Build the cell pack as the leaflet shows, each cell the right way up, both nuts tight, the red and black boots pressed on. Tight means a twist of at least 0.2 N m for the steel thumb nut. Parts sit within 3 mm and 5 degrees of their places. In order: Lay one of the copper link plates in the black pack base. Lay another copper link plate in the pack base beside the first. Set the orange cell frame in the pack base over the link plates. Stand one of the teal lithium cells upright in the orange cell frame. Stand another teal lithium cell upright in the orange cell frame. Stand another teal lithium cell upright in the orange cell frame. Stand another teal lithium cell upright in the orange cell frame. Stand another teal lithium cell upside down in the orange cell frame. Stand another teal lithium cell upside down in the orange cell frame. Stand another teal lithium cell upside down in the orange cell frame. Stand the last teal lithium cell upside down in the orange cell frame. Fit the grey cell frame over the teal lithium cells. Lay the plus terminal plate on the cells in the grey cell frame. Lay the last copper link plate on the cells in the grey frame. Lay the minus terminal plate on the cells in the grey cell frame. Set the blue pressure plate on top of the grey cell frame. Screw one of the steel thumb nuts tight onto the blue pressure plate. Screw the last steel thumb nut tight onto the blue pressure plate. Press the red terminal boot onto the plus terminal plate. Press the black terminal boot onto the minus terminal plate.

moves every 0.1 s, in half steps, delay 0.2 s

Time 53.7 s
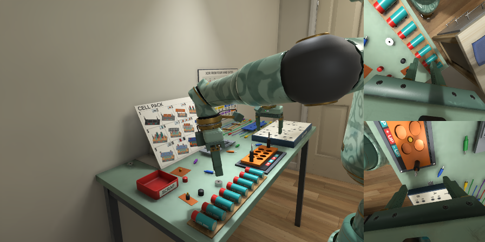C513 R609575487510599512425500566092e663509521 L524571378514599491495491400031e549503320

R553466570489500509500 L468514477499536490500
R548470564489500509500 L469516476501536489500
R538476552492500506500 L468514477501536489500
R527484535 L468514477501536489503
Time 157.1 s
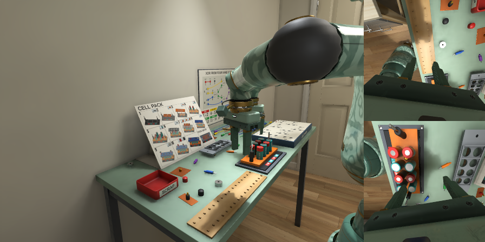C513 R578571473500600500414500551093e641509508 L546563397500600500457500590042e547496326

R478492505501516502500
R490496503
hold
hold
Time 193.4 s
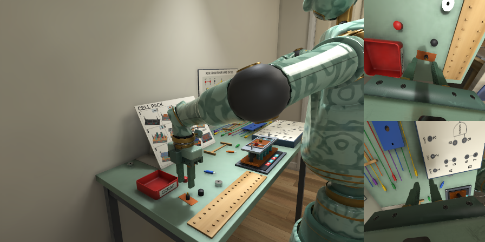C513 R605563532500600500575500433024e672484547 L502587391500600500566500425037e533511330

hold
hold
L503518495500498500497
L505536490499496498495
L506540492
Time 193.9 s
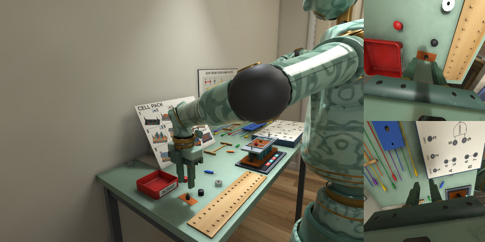C513 R605563532500600500575500433024e672484547 L502587391500600500566501425037e533511330

L505534496
L502530499
L502526499
L500516500
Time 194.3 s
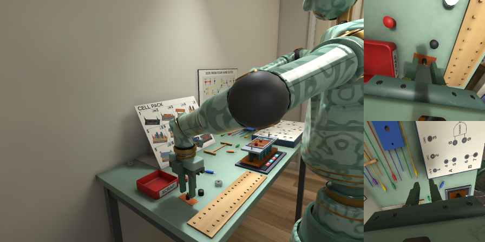C513 R605563531500600500575500433024e672484547 L503595390500600500567499426032e534513330

hold
hold
L502498499501500502468
hold
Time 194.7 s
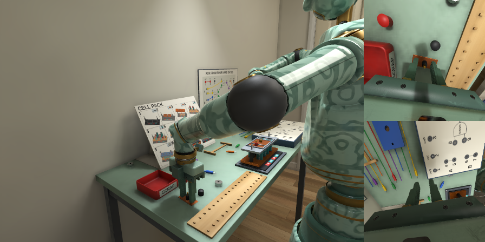C513 R605563532500600500575500433024e672484547 L503598390500600500567499426032e533515331

hold
hold
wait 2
L501478502
L503452503
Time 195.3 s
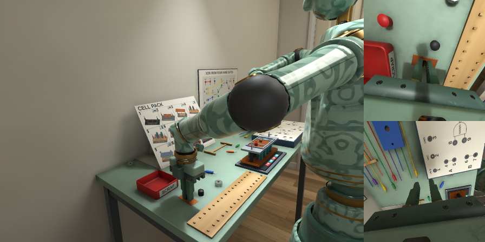C513 R605563532500600500575500433024e672484547 L503598390500600500567500426012e534515331

L512430511
L527420522
L545426538499498498500
L562440552
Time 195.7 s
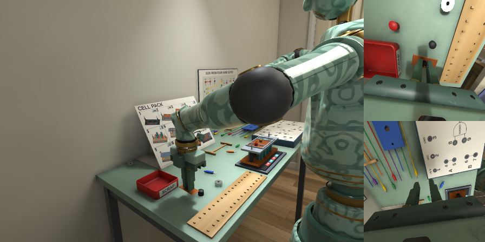C513 R605563531500600500575500433024e672484547 L505588392499600500567501426012e534512329

L574462563e480494530
L578478568499498498500e475500542
L581484571e473506554
L581486571502498499500e472506560
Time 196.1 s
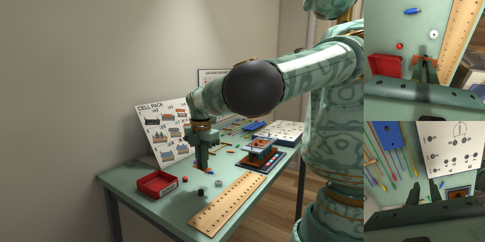C513 R605563531500600500575500433024e672484547 L518577403500600500568500427012e532509332

L581484571502498499500e473508570
L581484571499496498500e472508579
L581484571e474504587
L579486569500498500500
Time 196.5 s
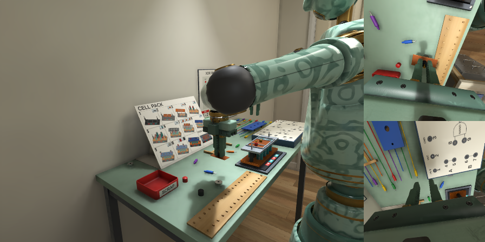C513 R605563531500600500575500433024e672484547 L533574416500600500569500428012e526510345

L579486569502498499500
L581486571502498499500
L581486571500498500500
L579484569500496500500
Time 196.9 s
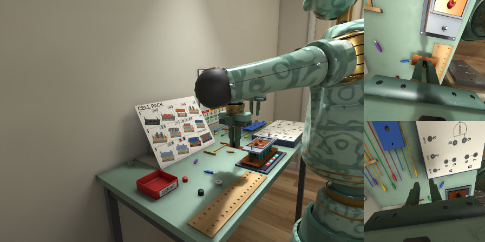C513 R605563532500600500575500433024e672484547 L552571433500600500571500430012e522510365

L581484571
L581484571502498499500
L579484569502496499500
L579484569502494499500e541494599
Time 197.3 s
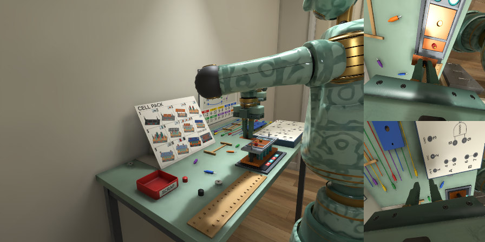C513 R605563532500600500575500433024e672484547 L570568448500600499572500431012e524508390

L579486569
L575488565
L562494555
L546504542
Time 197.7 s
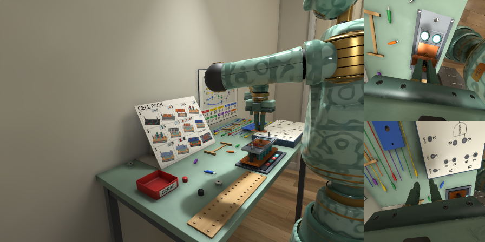C513 R605563532500600500575500433024e672484547 L587565463500600500574500433012e533505411

L526526525
L512546511
L504548505
L501538502e505536496
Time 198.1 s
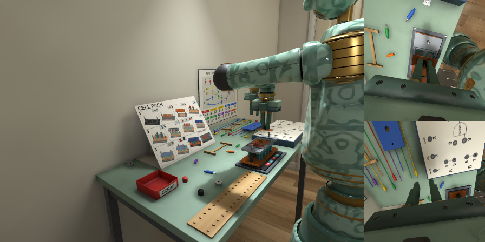C513 R605563532500600500575500433024e672484547 L595568470500600500574500433012e541506423

L502522499e502524496
hold
hold
hold
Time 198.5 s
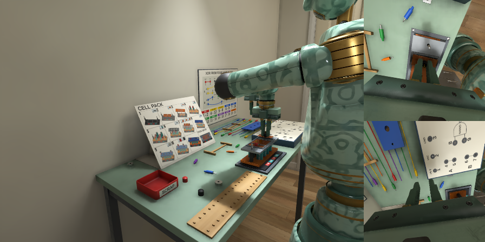C513 R605563532500600500575500433024e672484547 L596575471501600500574500433012e542513422

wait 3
L499500498498498501500
L500504497498496501500
L500506497
L500506497
L500504497
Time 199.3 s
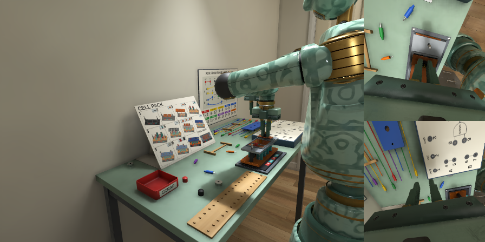C513 R605563532500600500575500433024e672484547 L595576471500600500575500434012e542513423

L502502499
L500502500
L500504500
L500504500
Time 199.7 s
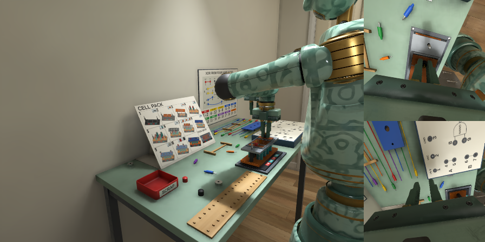C513 R605563532500600500575500433024e672484547 L596577470500600500575500434012e542514422

L502504499
L502504499
hold
L502502499
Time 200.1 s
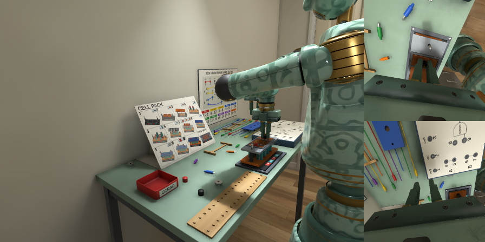C513 R605563532500600500575500433024e672484547 L595578470500600500575500434012e543514422

L502504499
hold
hold
L500502500498500501513
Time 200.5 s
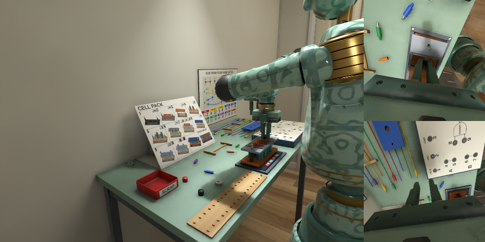C513 R605563532500600500575500433024e672484547 L596579470500600500575500434012e543515422

hold
hold
hold
R501500502500500500506 L500496497
R507504518e512514498 L500478497
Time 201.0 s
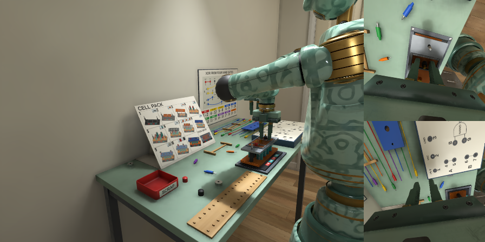C513 R605563532500600500575500433024e672484547 L596579471499600499575500434025e543515423

R515512537500502500513e525522502 L496462495502500499500
R525518560e534524500 L484462487
R530522576500502500513 L468472475
R533526585500502500500 L447482456
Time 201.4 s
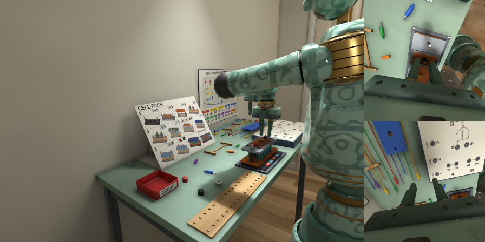C513 R607565537500600500574500433042e675487547 L595574470500600500575500434025e542512422

R534528589502502499513e528524500 L431490440e447496427
R533526592502502499500 L420490434e446498412
R535526591500504500513 L416490432e453498404
R535524591500504500500 L416490432
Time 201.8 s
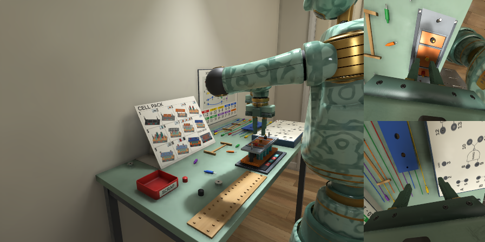C513 R614571555500600500573500432068e682491546 L583570460500600500575500434025e533509412

R536528590502504499511 L418492431
R532526588 L418492431
R530526579503502500505 L415492430
R522528560 L415490430
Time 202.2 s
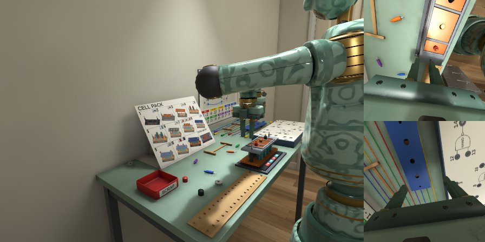C513 R621576572501600499572499430092e683494546 L567569448500600500575500434025e524508390

R515532540 L417490429
R506534519 L418492431
R502532506500500500500 L416492432
R500520500 L416492432
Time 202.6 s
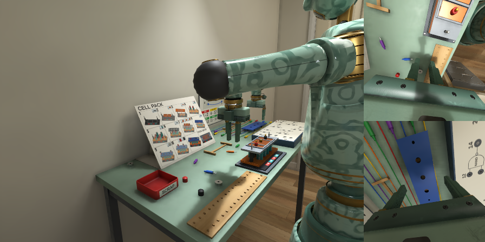C513 R627583586501600500571499429097e680497547 L547566431500600500575500434025e521506367

L418490433
L422490435501500502500
L430492442
L447494456
